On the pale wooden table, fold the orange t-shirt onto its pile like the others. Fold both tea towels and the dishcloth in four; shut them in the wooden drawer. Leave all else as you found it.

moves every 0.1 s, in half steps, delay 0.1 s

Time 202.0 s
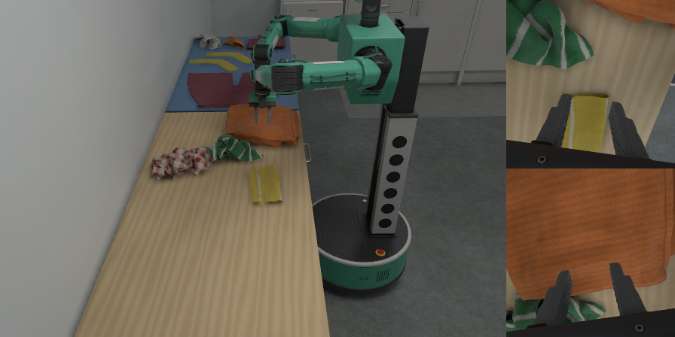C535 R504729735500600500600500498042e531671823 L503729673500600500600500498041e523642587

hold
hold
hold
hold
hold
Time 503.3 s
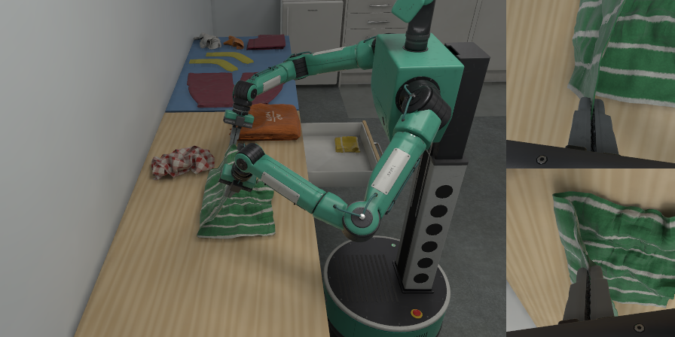C535 R473730627473591469594531510003e544684717 L472730547463588531592539498002e567704482

R538532499504496502500 L542534501499500510500
R538536499503496504500 L540536499499500510500
R538536499503496504500 L540536501499500510500
R536536499504494502500 L540536501499500508500
R536538501506494499500 L538538501499498508500e541520491
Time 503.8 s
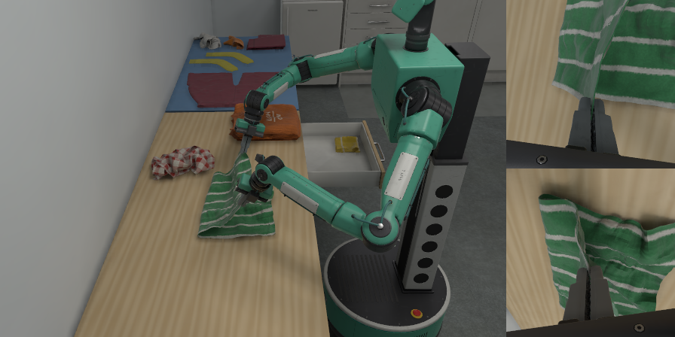C535 R483740626471591471593534514003e548689721 L483740547455584530588547498002e580708476

R534540500506494499500 L536540501499498508500
R534540498506494499500e506510501 L536540501499498508500
R533540498504494499500 L534540500497500510500
R530540500504494499500 L532542502497500510500
R530544500506494499500 L532542502499498510500
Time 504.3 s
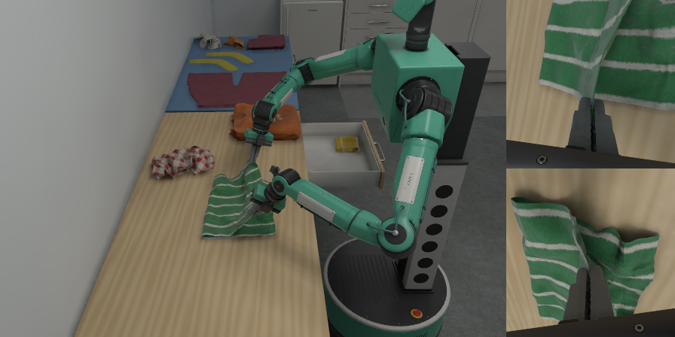C535 R492751626474593474593532521003e550693721 L492751547449581528584554498002e591712473

R531544498506494499500 L530542502499498510500
R531546496508492499500 L532544502497498508500
R527546495508492497500 L530544502497498506500
R525550497509492495500 L528546502497498506500
R523548497509494495500 L524544501497498506500
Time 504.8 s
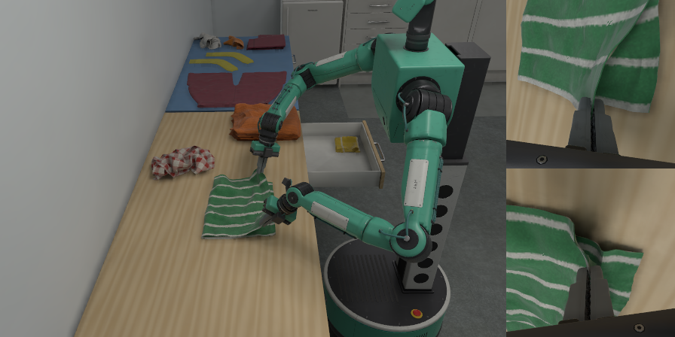C535 R499764625478595479592528529003e552698720 L500764547443578526580559498002e601716472

R518538498508494497500 L518534502498498504500
R512526500506494497500 L512522504498498502500
R506514501 L508512503
hold
hold
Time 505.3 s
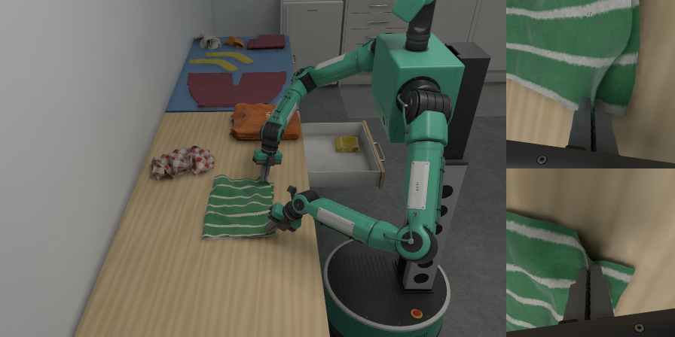C535 R502772624481597483591524534003e552701716 L503771547441577524579561498002e606719474

L500496500
R502498502
R502502502505500495500 L499498504500500502500
R502506502510502487500 L499500510
R502508500512502485500 L498502512
R504506501510500485500 L499500510500500502500
R504502502507500491500 L501498508
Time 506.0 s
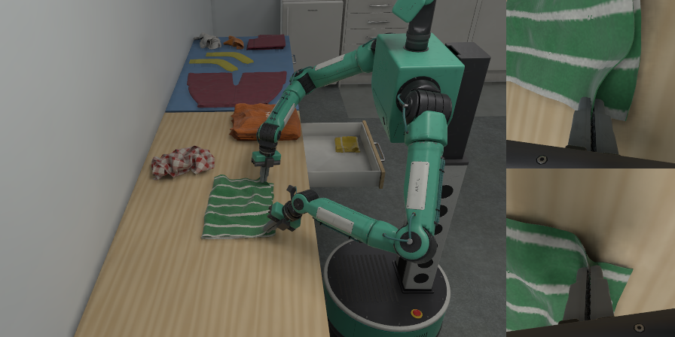C535 R502773624488599489593516534003e549700712 L502771549441577524579561498002e605720475

hold
L502498502
hold
hold
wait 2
R502500500
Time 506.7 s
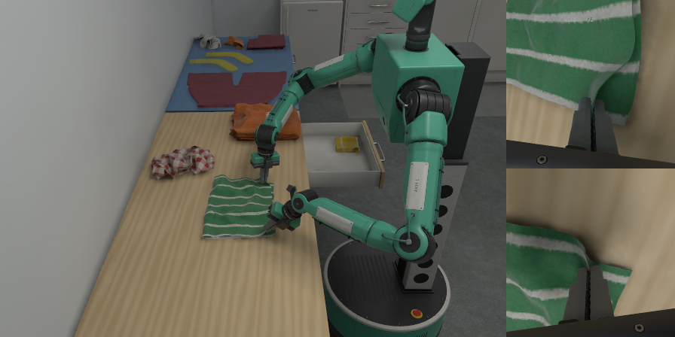C535 R502774625492599492593511535003e548700710 L502772549440576524578562498002e605721476

hold
hold
hold
R505498505500500500510 L502498500500500500510
R509498505500500500520 L504498501
R511500506
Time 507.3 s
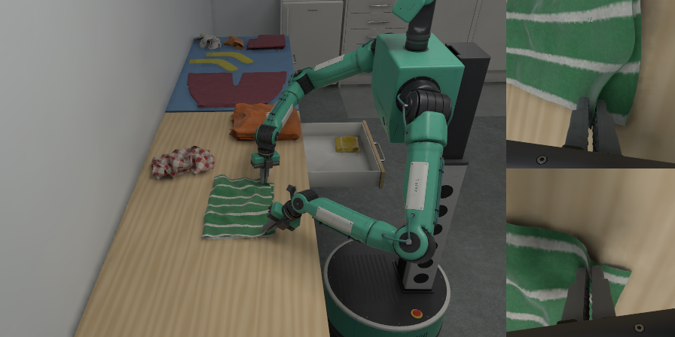C535 R503774625492599492593511534015e548700711 L502772549440577524579562498012e605721476

R510498503498500500512 L504496502498502500506
R509498505
R509498505 L502498502500500500500
hold
hold
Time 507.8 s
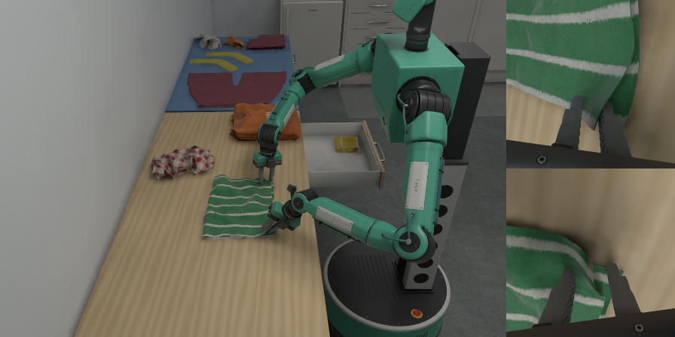C535 R505774626492599491593511534035e550700712 L503771550441577524579562497018e605721475

L502496500
hold
R504498501500500500503 L504498501
R506496503 L514498500
R508494503502498500505 L524494499500500500503
R510484503 L537490497500500498500
R510474503e493484507 L545486496499500496500
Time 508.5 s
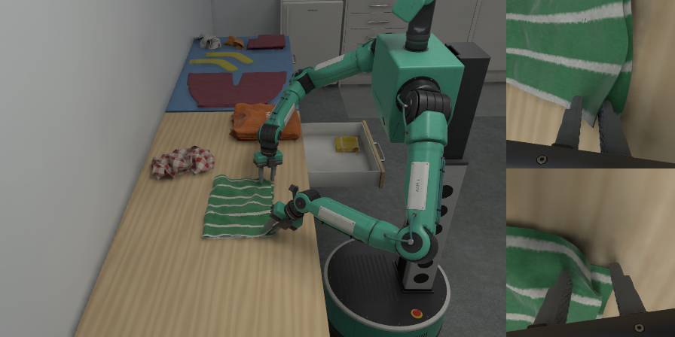C535 R506774626492599492593510535041e550700713 L505771549441577524579562498019e607720474

R508462503 L543480495499498494500
R506456503 L537474495497500490505
R502454500500506498500 L525470497496506487500
R502456500500512498500 L512468500494512485506
R502456496502516498500 L508466499492516483500
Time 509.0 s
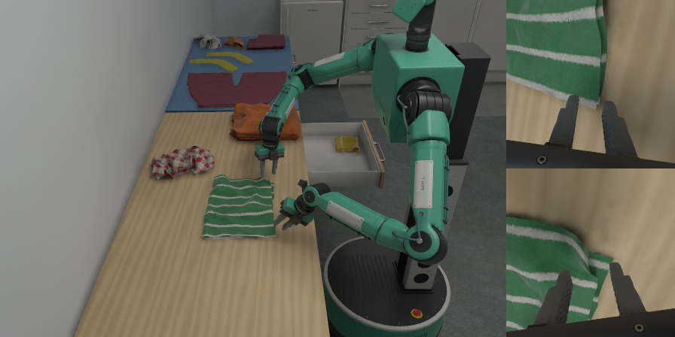C535 R507764626492599492594510534041e548696715 L515765548447581523583556495026e609715469

R503454494502518496500 L508460499492518483506
R501452492502518496500 L508454497492518483500
R503454492502516498500 L506454497492518485500
R503462492502512498500 L504462499496516487500
R502474496500508498500 L504472501497510492500
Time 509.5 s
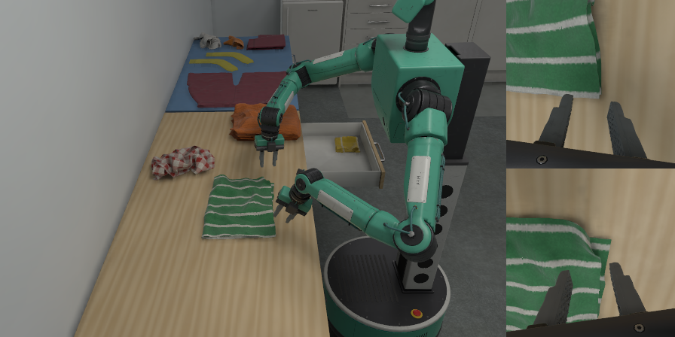C535 R507752625493600495598507519041e545692713 L516755547463590524588542478038e600707466

R502488500500504500500 L502486498499504496500
R502494502 L502494500498502498503
hold
hold
hold
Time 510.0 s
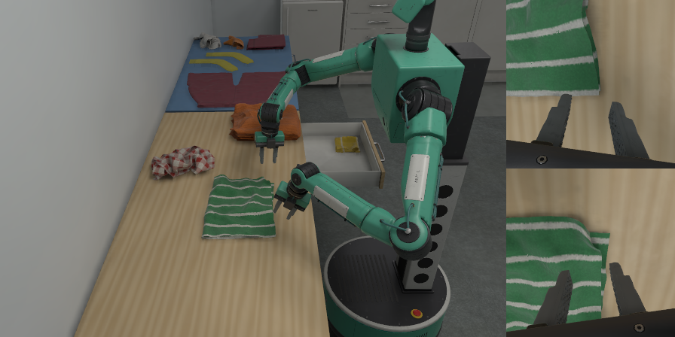C535 R507749624494600496599507515041e544691713 L516752546469592524589537473041e597705465

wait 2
B501500500
B507503504
B519507511
B532512517
B542515522
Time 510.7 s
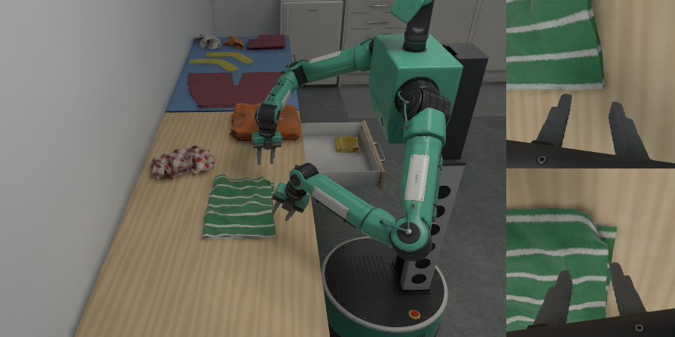C535 R502748620493600495598508517041e540691710 L513751542468592523589537475041e595705463

B547517525
R502498498 B547517525
L508494501500500502500 B542516523
L510494503 B533512518
B521508512
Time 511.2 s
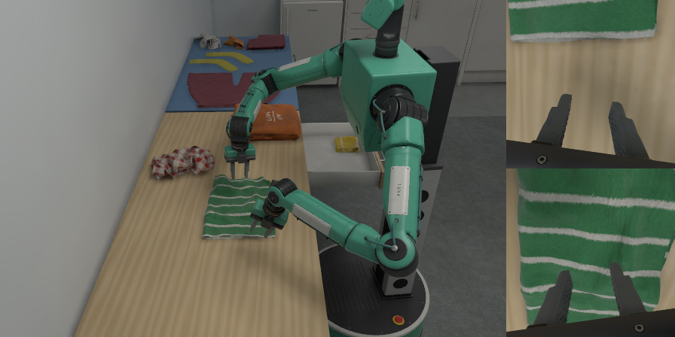C535 R477749598494600495596507526041e508691692 L495752522466592520591537483041e585705451

hold
hold
hold
hold
hold
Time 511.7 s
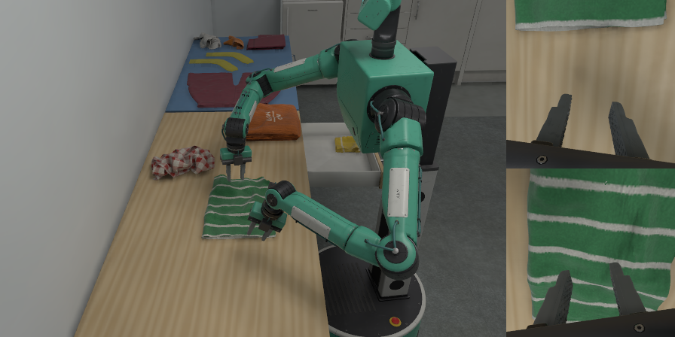C535 R475749595494600495596507527041e501691688 L494751520465592520591538484041e583705448

hold
hold
hold
hold
hold
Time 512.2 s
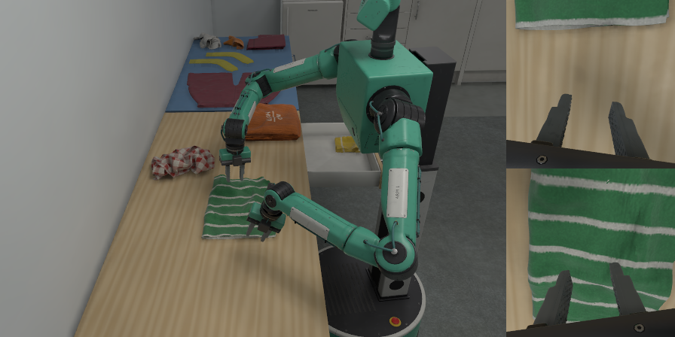C535 R474749595494600495596507527041e501691688 L493752519466592520591538484041e583705448

R495498493500508500500 L503498506496506499500
R488498484500518498500 L506498515494512497500
R481500475500526498500 L507500521490516497500
R476500471500532498500 L509500525488520496500
R474500470500536498500 L511500528488522496500
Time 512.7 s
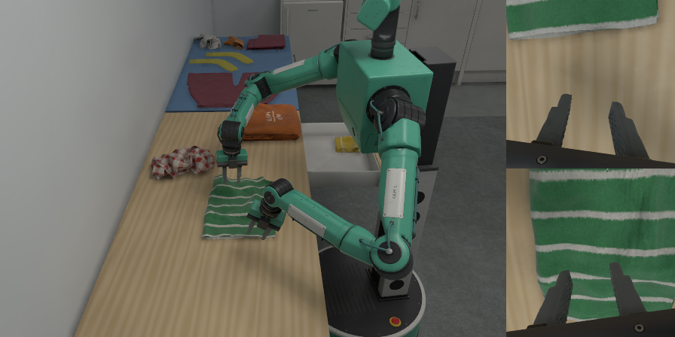C535 R471749591495600496599506513041e500692683 L494752522469593518590535474041e580706449

R476502471501536496503 L513500526487524494500
R478502471500534498500 L511500526487524494500
R478502471500534498500 L509500525488522496500
R478502471500536498500 L511502526488522496500
R477504473500536498500 L511502524487522494503
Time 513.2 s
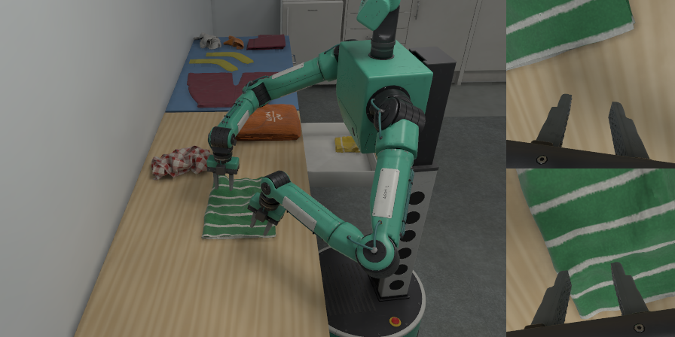C535 R464750582497600498598503480044e498694672 L496753529476596513583527451041e573708453

R479504473500536498500 L509502523487522494500
R483504474500536498500 L509500523486522496500
R485504474500534498500 L509500521488522496500
R487504474500534498500 L509502521489524494500
R489506476500534498500 L509504521487524494500
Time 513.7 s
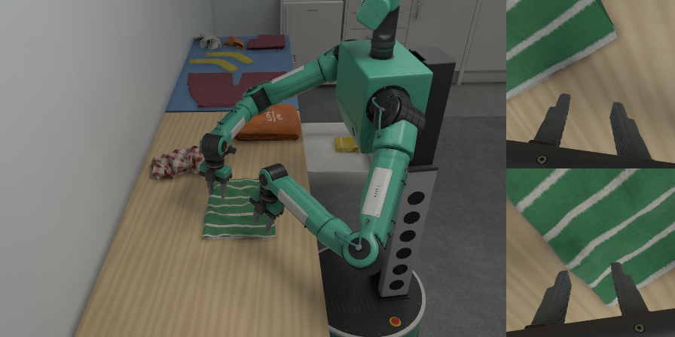C535 R458752574499600500586501449044e497696661 L499753534483598506572517432044e565710457

R489506476500536498500 L509504523486522496500
R489508476500536498500 L509504523490524497500
R491508473500536498500e503498462 L509504523495528495500
R491512473500536500500 L509508523497528494500
R491514473500534502500 L509512525497528494500
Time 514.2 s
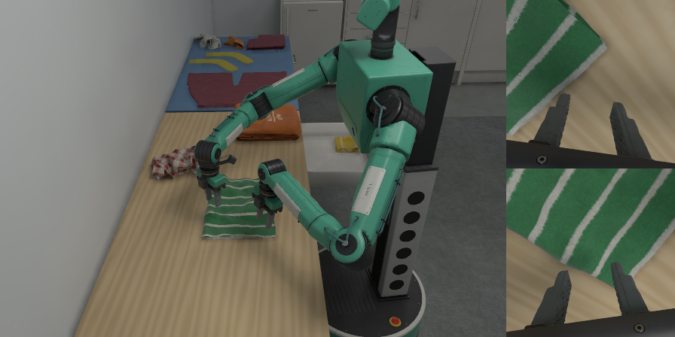C535 R455754567501600500564500423044e498697650 L501755540487599501554507416044e558711462

R493518473500534500500 L511514528499530494500
R491518475500536500500 L511516526499530494500
R493520477500536500500 L509520523497530496500
R493522477500536502500 L509522523497530496500
R495524477500534502500 L511522524499528494500e490510517
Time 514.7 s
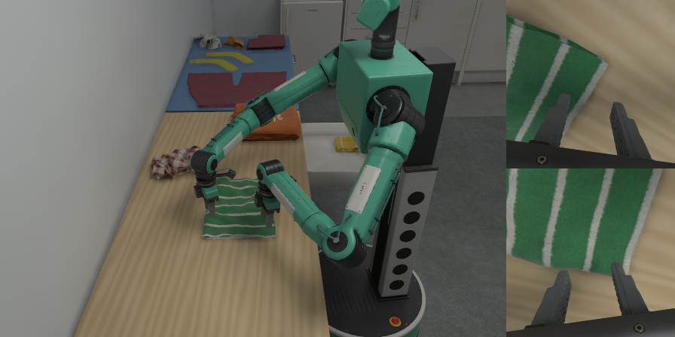C535 R452760560501600501535500406044e500698640 L503760546493600501529503404044e554711465

R495526479500534500500 L509524521499528494500e490512517
R497528479500536500500 L509526521497530496500
R498528482500534500500 L508526519497528496500
R498520488500526500500 L506520515499522496500
R499512492500520502500 L507514511498516498500
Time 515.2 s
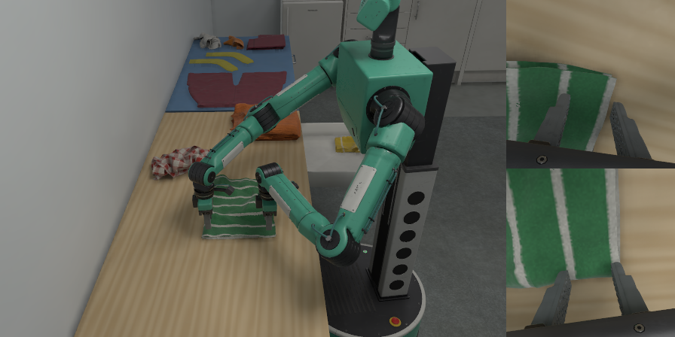C535 R450768554501600501504501400044e503700630 L505767551499600500503500400044e550714469

R501504496 L503506506498508498500
R502500500
hold
hold
hold
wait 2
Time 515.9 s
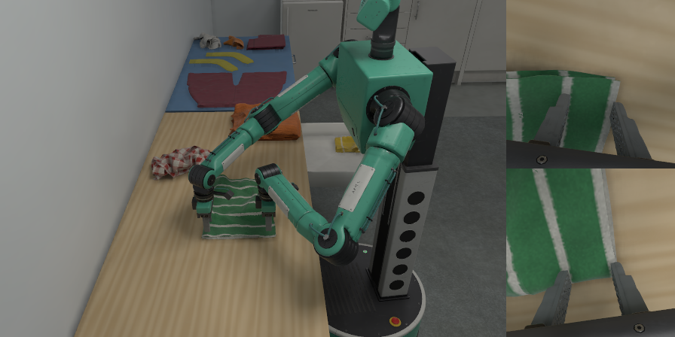C535 R450769553500600500498500400044e504700627 L505769552500600500498500400044e549714471

R504496502
hold
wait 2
R499508504498500500500 L504508502
R499518506 L503518504502502502500
R499522506 L503522506
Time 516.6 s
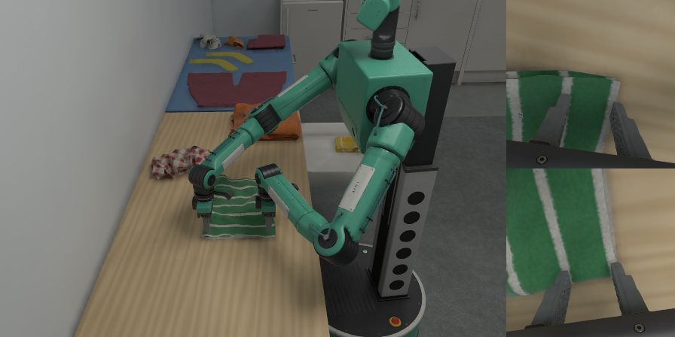C535 R450769553500600500498500400044e505701628 L505770552500600500498500400044e549714471

R499520504500502500500 L503520506500500500500
R499512504 L503512506
hold
hold
hold
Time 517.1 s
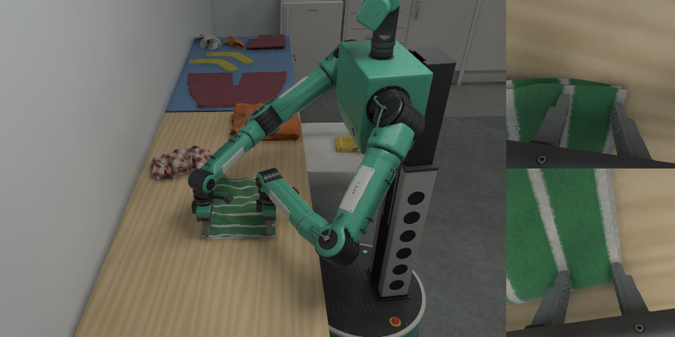C535 R449774554500600500497500400044e506702626 L506774553500600500497500400044e550716472

R502502502 L502504500
R502514502 L502514500
R504522502 L502520502
R504520502 L502520502
R504516502 L502516502
R504514502 L502514502
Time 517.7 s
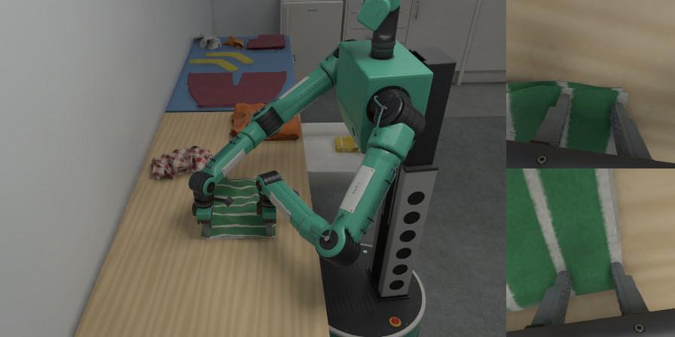C535 R449777554500600500497500400044e507702625 L506777553500600500497500400044e551716472

R504510502 L502510502
R504508502 L502508502
hold
R504506502 L502506502
hold
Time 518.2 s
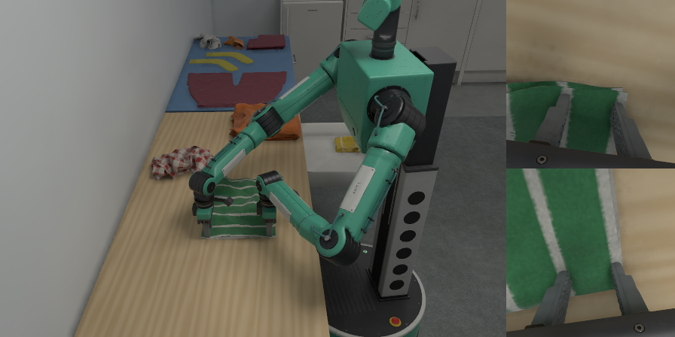C535 R449777554500600500497500400044e507702624 L506777553500600500497500400044e550716472

hold
R504506502500500498493 L502504502500500500492
hold
R503504504500500500500
L502506502
R503506504500500500494 L502506502500500500494
